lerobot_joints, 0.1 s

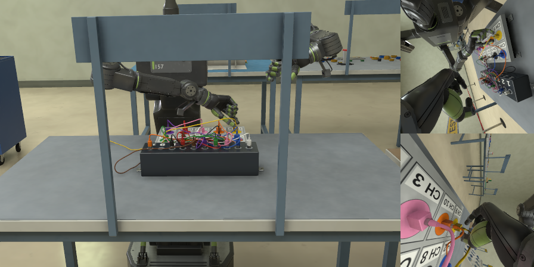R joints 80 -1 -108 107 -109 17 121, 232 247 86, 32 69 -65, -91 42 0, 10, tips 15 29 124, 15 65 126, 6 44 74, -10 40 66, -22 39 59. L joints 37 94 -36 94 160 -81 -157, 398 371 271, 67 -56 -49, 64 77 0, 13, tips 18 -27 106, 17 -67 108, 6 -43 74, -10 -40 66, -22 -39 59. Torso joints 453. Base. Camera 1732 176 530, -95 -4 -31, -3 100 -2
{"right_j1.pos": 79.8, "right_j2.pos": -0.6, "right_j3.pos": -108.0, "right_j4.pos": 106.9, "right_j5.pos": -108.8, "right_j6.pos": 17.2, "right_j7.pos": 120.9, "right_grip.pos": 11, "right_thumb_x.pos": 15.5, "right_thumb_y.pos": 29.0, "right_thumb_z.pos": 124.1, "right_index_x.pos": 15.2, "right_index_y.pos": 64.8, "right_index_z.pos": 125.6, "right_middle_x.pos": 6.0, "right_middle_y.pos": 43.7, "right_middle_z.pos": 74.2, "right_ring_x.pos": -9.6, "right_ring_y.pos": 40.2, "right_ring_z.pos": 65.8, "right_little_x.pos": -21.7, "right_little_y.pos": 39.3, "right_little_z.pos": 59.1, "left_j1.pos": 36.8, "left_j2.pos": 94.4, "left_j3.pos": -36.5, "left_j4.pos": 93.7, "left_j5.pos": 159.7, "left_j6.pos": -80.6, "left_j7.pos": -157.0, "left_grip.pos": 13, "left_thumb_x.pos": 17.5, "left_thumb_y.pos": -27.3, "left_thumb_z.pos": 106.1, "left_index_x.pos": 17.3, "left_index_y.pos": -66.9, "left_index_z.pos": 107.6, "left_middle_x.pos": 6.4, "left_middle_y.pos": -43.4, "left_middle_z.pos": 73.8, "left_ring_x.pos": -9.9, "left_ring_y.pos": -40.3, "left_ring_z.pos": 66.0, "left_little_x.pos": -21.5, "left_little_y.pos": -38.5, "left_little_z.pos": 59.1, "t1.pos": 452.7, "forward.pos": 0.0, "left.pos": 0.0, "turn_left.pos": 0.0}

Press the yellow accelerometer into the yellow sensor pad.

{"right_j1.pos": 79.8, "right_j2.pos": -0.7, "right_j3.pos": -108.1, "right_j4.pos": 106.7, "right_j5.pos": -108.7, "right_j6.pos": 17.1, "right_j7.pos": 120.7, "right_grip.pos": 6, "right_thumb_x.pos": 15.3, "right_thumb_y.pos": 31.3, "right_thumb_z.pos": 124.1, "right_index_x.pos": 15.2, "right_index_y.pos": 59.3, "right_index_z.pos": 125.5, "right_middle_x.pos": 5.9, "right_middle_y.pos": 43.8, "right_middle_z.pos": 74.5, "right_ring_x.pos": -9.7, "right_ring_y.pos": 40.0, "right_ring_z.pos": 65.8, "right_little_x.pos": -21.4, "right_little_y.pos": 39.1, "right_little_z.pos": 58.9, "left_j1.pos": 36.8, "left_j2.pos": 94.4, "left_j3.pos": -36.5, "left_j4.pos": 93.7, "left_j5.pos": 159.7, "left_j6.pos": -80.6, "left_j7.pos": -157.0, "left_grip.pos": 13, "left_thumb_x.pos": 17.5, "left_thumb_y.pos": -27.4, "left_thumb_z.pos": 106.1, "left_index_x.pos": 17.3, "left_index_y.pos": -67.4, "left_index_z.pos": 107.8, "left_middle_x.pos": 6.4, "left_middle_y.pos": -43.5, "left_middle_z.pos": 73.2, "left_ring_x.pos": -10.0, "left_ring_y.pos": -40.4, "left_ring_z.pos": 66.2, "left_little_x.pos": -21.1, "left_little_y.pos": -38.6, "left_little_z.pos": 59.3, "t1.pos": 452.7, "forward.pos": 0.1, "left.pos": 0.0, "turn_left.pos": 0.0}
